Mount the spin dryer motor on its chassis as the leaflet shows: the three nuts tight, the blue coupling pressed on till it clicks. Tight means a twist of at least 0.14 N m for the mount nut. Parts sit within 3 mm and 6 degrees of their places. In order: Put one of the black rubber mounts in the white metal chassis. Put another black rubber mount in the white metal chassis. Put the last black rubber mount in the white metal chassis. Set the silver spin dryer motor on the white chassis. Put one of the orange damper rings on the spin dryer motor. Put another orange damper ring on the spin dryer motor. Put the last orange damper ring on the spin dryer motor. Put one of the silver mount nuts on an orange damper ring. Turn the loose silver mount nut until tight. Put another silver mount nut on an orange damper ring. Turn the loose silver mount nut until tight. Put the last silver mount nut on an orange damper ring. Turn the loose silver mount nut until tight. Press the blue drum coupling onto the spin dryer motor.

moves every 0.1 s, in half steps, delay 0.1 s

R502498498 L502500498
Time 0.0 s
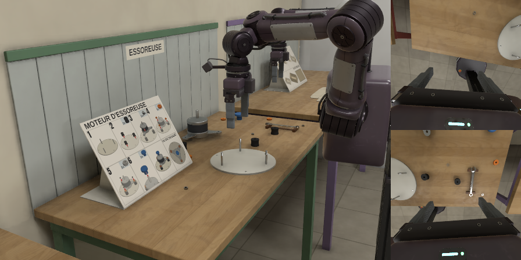C517 R590582706500600500541500591110e653514665 L527577528500600500541500591110e585509477

R502494498 L502496498
R502486498e496486502 L500486498e498486502
R502474498e498474502 L500472498e496472502
R502462498e498464502 L502462498e498462502
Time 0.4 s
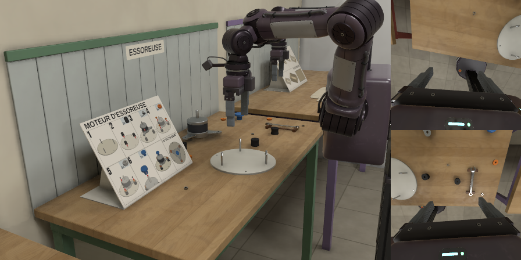C517 R590580706500600500541500591110e653513665 L527574529500600500542500591110e586508477

R502452496e494458497 L502454496e500456504
R500446496e492452495 L502448496e501454508
R500452498e492456497 L502452498e499456506
R502458498e496460502 L502458498e498460504
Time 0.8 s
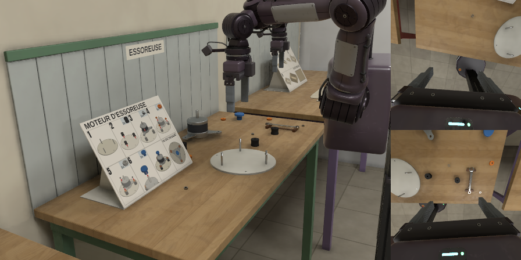C517 R590570706500600500541500591110e652504664 L527564528500600500542500591110e586498478

R502460498e496460502 L502460498e496460502
R502458498e496460502 L502460498e496460502
R502460498e498462502 L502462498e496460502
R500462498e498462502 L502462498e496460502
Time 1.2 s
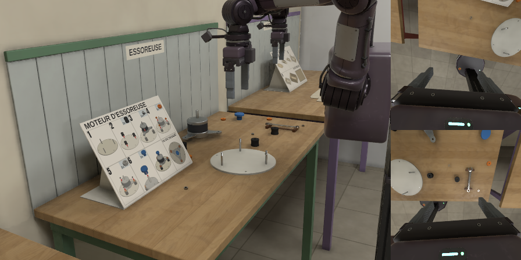C517 R590561706500600500541500591110e652495664 L527555529500600500542500591110e586489478

R500458498e496460500 L500460496e498458502
R502458498e496460502 L500460496e496458502
R502458496e496458502 L502458498e496458502
R502458496e496458500 L502458498e498458502
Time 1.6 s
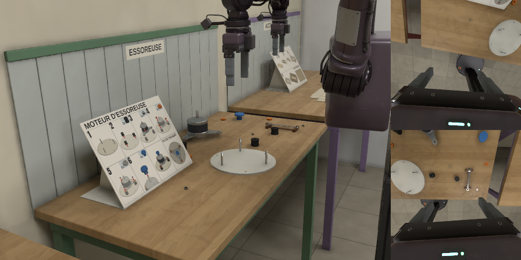C517 R590552706500600500541500591110e652486664 L527546528500600500542500591110e586480478

R502458498e496460500 L502460498e498458502
R502464498e498464504 L502466498e494462499
R502476498e501472508 L502478498e490470495
Re499486506
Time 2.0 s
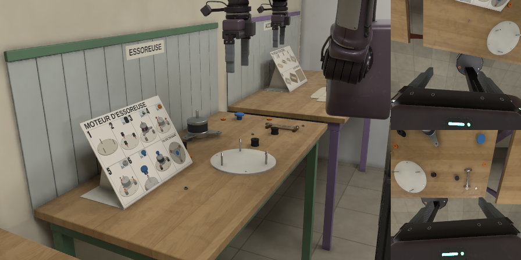C517 R590544706500600500542500591110e652477665 L527538529500600500542500591110e586472477

hold
L500498498
hold
hold
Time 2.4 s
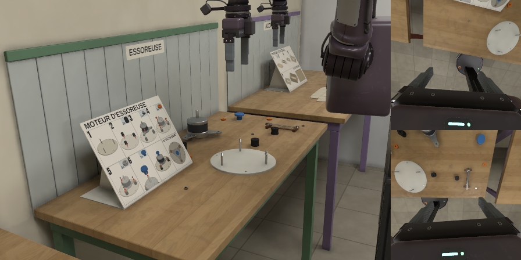C517 R590544706500600500541500591110e653475665 L527538529500600500542500591110e585470477

B499500500
L502498496 B492501499
B481503497
B475505495
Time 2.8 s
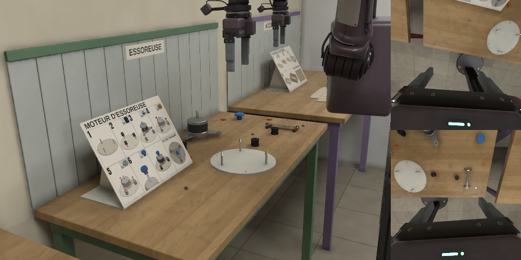C517 R591544706501600500542500591110e654475665 L528538528501600499542500591110e586470476

B481504496
hold
hold
hold
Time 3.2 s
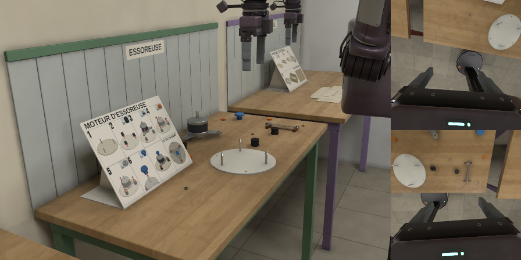C517 R601542700499600500542500591110e662475660 L537537523499600500543500590110e592470472

hold
hold
hold
hold
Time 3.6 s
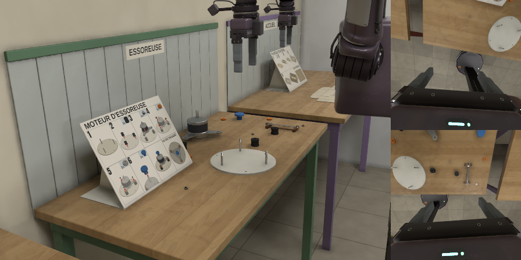C517 R597544703501600500542500591110e661475660 L533538526501600499543500591110e591470473

hold
hold
hold
R500500500 L498500500
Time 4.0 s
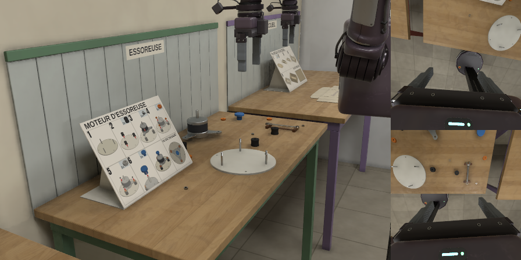C517 R599543702500600500542500591110e661475660 L534538525500600500543500591110e592470472

R510496501500502502500
R519496506502504504500
R525498513502506504500
R530502521500510504500
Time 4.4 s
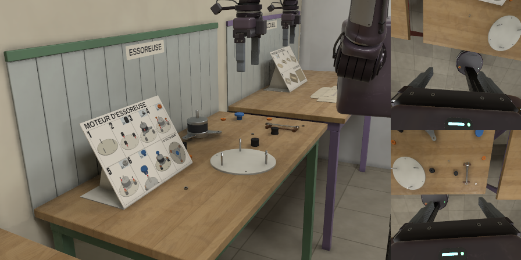C517 R600543703498600500544501590110e663476660 L534538524500600500543500590110e592470472

R537506530499512506500
R545512535499514508500e536516506
R553516536499518508500
R561522537499520508500
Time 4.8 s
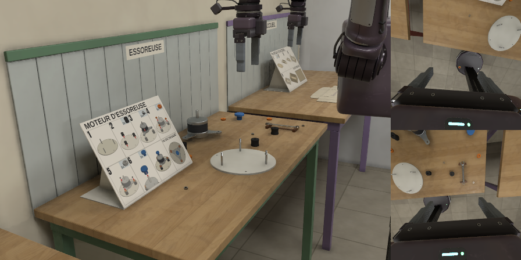C517 R609546710494600500553504585110e670479662 L534538525500600500543500590110e592470472

R563532535497518510500
R563544533495518510500
R559554528493520509500
R554566522491518509500
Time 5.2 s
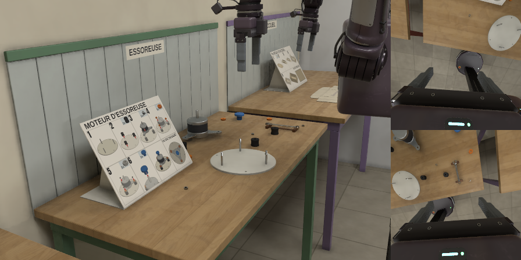C517 R623554718486599498564511576110e681487664 L534538525500600500543500590110e592470472

R545576515489516507500e538558518
R536586506489514505500e532566521
R522592498487510505500e526572523
R507598491487506505500e515574526
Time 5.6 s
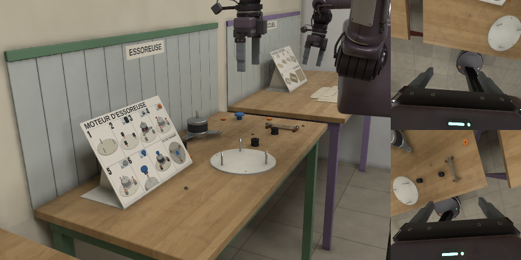C517 R632573722480597491572521566110e690500668 L534538525500600500543500590110e592470472

R494600483487504505500e505572527
R478598476488500503500e495572528
R465592470490496501500e485570529
R453586467492492499500e479566528
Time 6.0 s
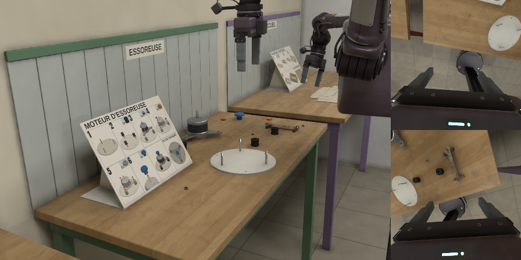C517 R629595718477595481572530563110e692516674 L534538525500600500543500590110e592470472

R447578464494488497500e469558529
R441568464496486496500e459550530 L502500496
R439556467500484496500e453542527
R439546469504484496500e449532523
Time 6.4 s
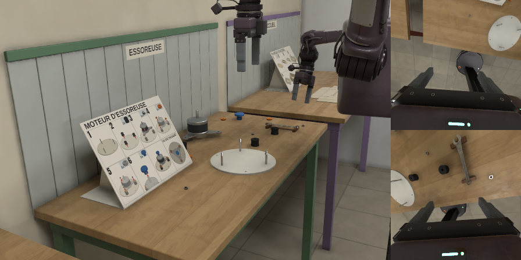C517 R616612711481595475567531568110e685529680 L534538525500600500543500590110e592470472

R440536474507482495500e449526523
R444526480509482493500e446522520
R447518486511482493500e446514518
R453510491513484493500e448494515 Le498502504
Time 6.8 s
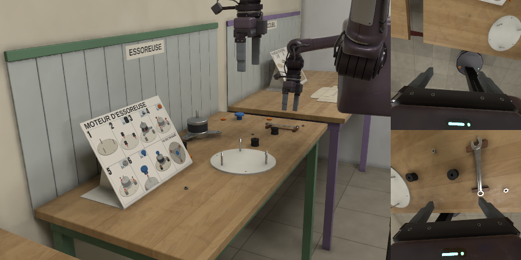C517 R603620706488597478558524578110e674535685 L534538525500600500543500591110e592469472

R458502496515484494500e453484511
R462496502517484494500e453484509
R469494505517488494500e459488508
R475492507515490495500e466486502
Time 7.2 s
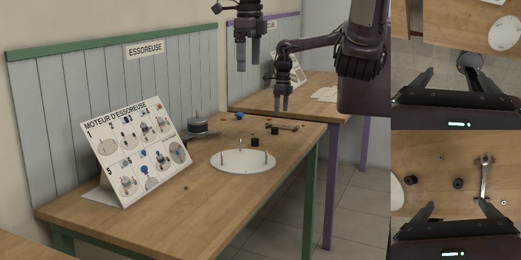C517 R594621707496599488549513586110e663533687 L534538525500600500543500590110e592470472

R479490508513490495500e469484505
R483488508512492497500e474486501
R489490507510496497500e482492502
R494492503506496497500e480490500
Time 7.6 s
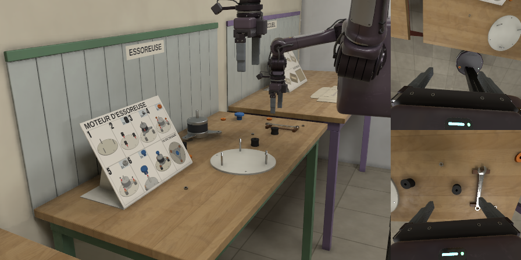C517 R589619709499600498543503590110e657530688 L534538525500600500543500590110e592470472

R496496502504498498500
hold
hold
hold
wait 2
